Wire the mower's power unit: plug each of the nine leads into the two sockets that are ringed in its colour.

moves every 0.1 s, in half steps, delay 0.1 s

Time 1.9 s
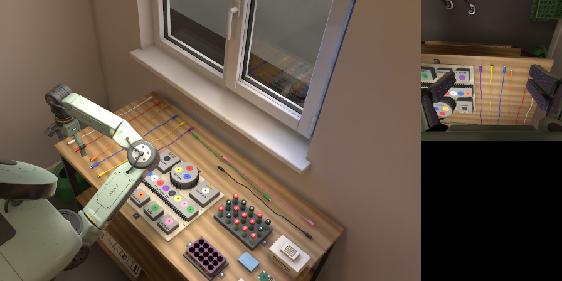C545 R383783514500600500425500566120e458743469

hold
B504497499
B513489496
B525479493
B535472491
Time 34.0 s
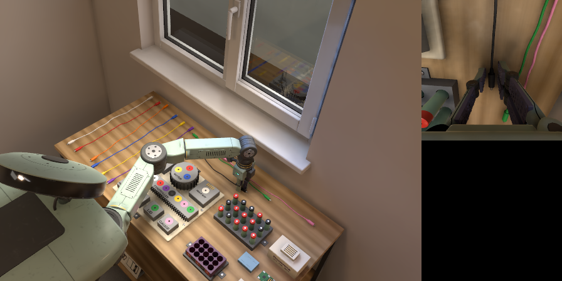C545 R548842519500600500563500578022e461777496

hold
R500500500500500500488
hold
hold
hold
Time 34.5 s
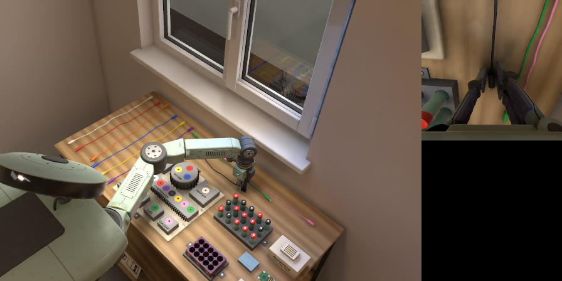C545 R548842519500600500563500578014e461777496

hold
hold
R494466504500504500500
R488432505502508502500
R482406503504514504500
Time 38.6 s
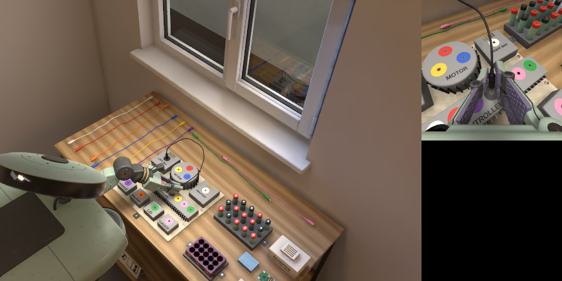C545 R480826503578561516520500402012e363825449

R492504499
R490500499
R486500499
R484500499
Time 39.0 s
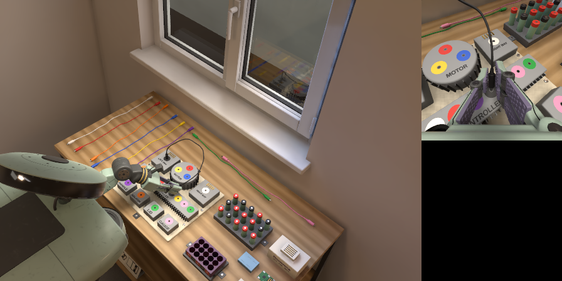C545 R479826502578561515519500402012e362826447

R484500499
R484502497500500502497
R484504497e497504488
R486504499e499504492
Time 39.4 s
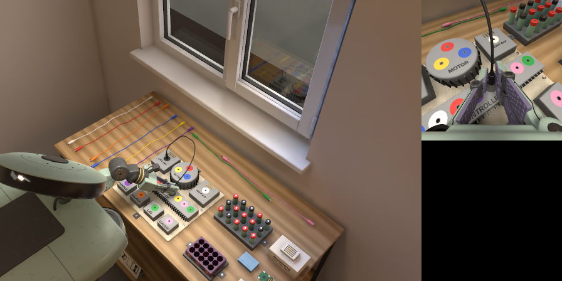C545 R476826502578561516519500402012e361826444

Re498500498
hold
hold
hold
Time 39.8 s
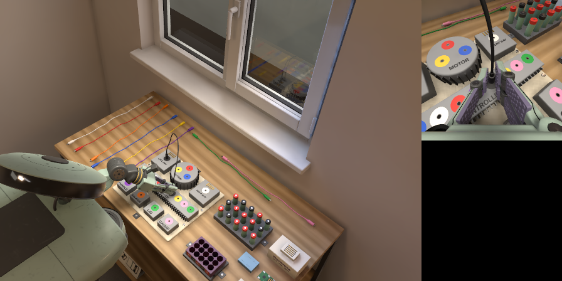C545 R475826502578561515519500402012e361827444

R498504500500500504494
R498504500500500504494
R500504500500500502494
hold
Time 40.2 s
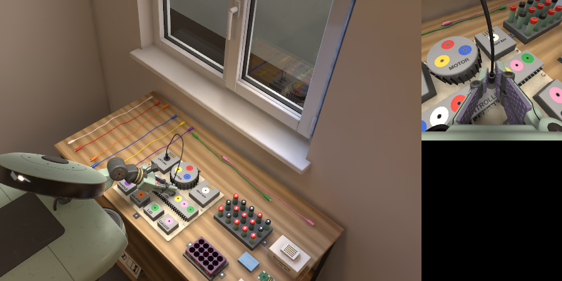C545 R475826502578561515519500402012e361826444

hold
R500508500
R500512500
R500514500
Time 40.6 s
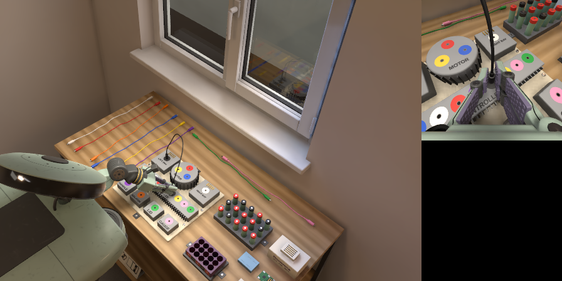C545 R475826502578561516519500402011e361826444

R500516500
R500518500
R500518500
hold
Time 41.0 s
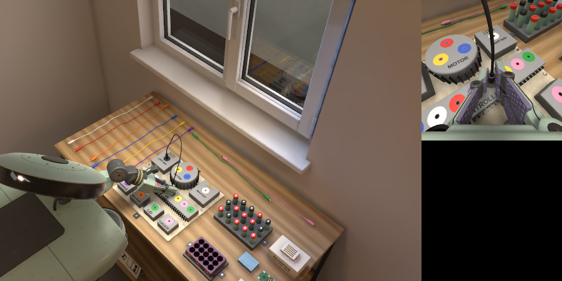C545 R475828502578560516520500402011e361827443

hold
R500508500
R500502500
R500500500
hold
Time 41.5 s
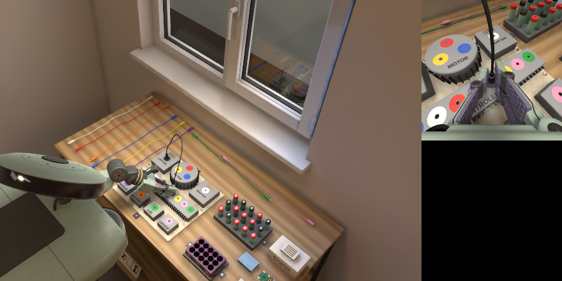C545 R475828502578561516519500402011e361827443

hold
R500500500500500500511
hold
hold
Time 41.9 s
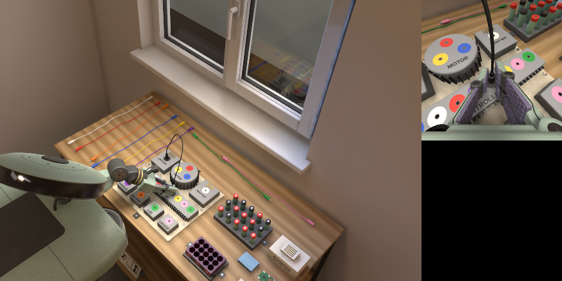C545 R475827502578561515519500402013e361827443

hold
hold
hold
hold
R480474495500500500505
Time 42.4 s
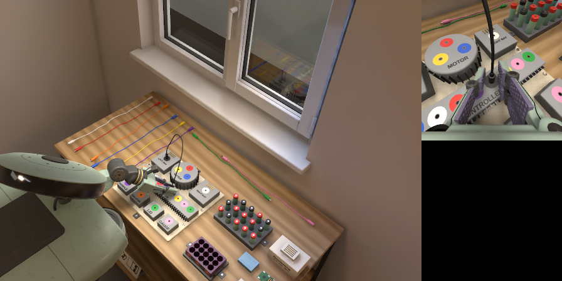C545 R475827502578561515519500402023e361827443

R459444491
R455416491500498500500
R466398494500496502500
R482384495500496502500
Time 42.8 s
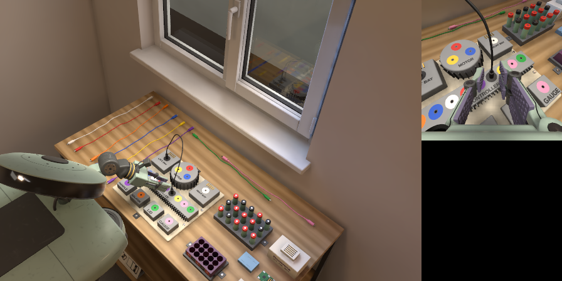C545 R467814500577561516521500402028e357821442

R498380496498494502500
R508378499498494502500
R516378499498492502500
R536392499498482506500
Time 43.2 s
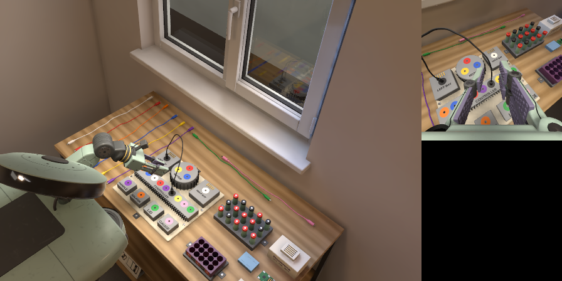C545 R467788499575564519525500403028e354802451

R557408494497474510500
R571440491495468510500
R571470491493468510500
R546490495496480506500
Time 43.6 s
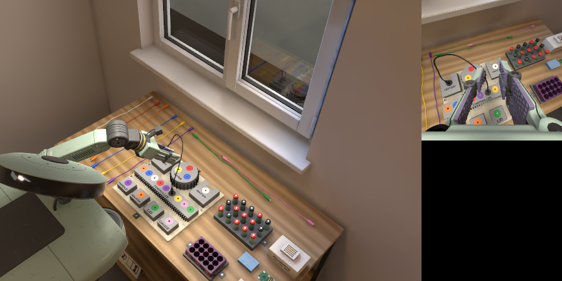C545 R481771498563571532546499411028e361765463

hold
hold
hold
hold
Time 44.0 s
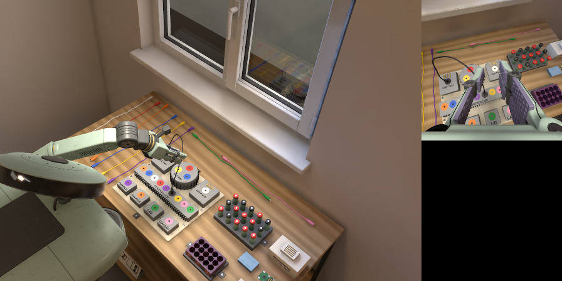C545 R483771498561571534549499413028e363761464

hold
B501498500
B505492500
B510483500
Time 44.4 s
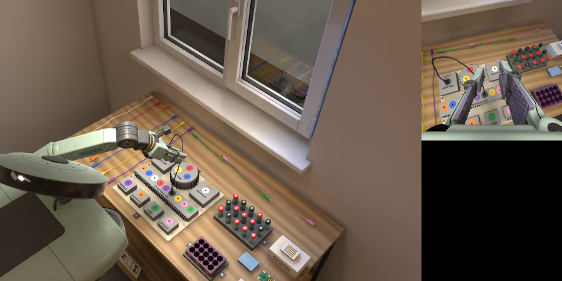C545 R483771497562571534549499413028e363762464

B515474501
B518468501
B521464501
B521464501
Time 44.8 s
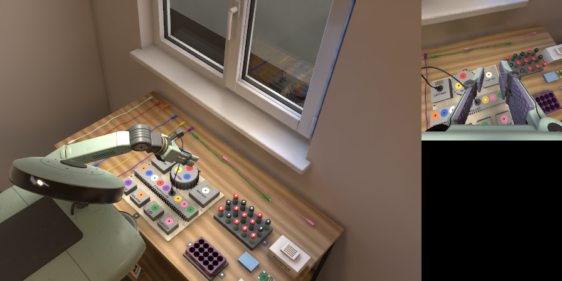C545 R496771494562571534549499413028e374762461

B520465501
B517471500
B513478500
B508487501
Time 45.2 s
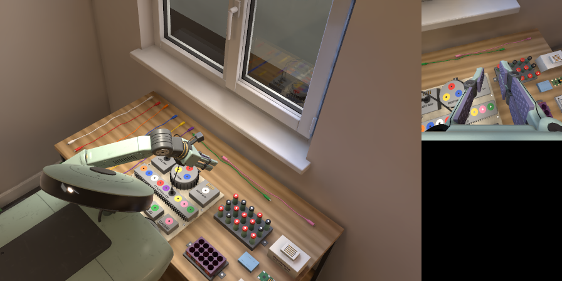C545 R512771491561571534549499413028e390762457

R498500500
hold
hold
hold
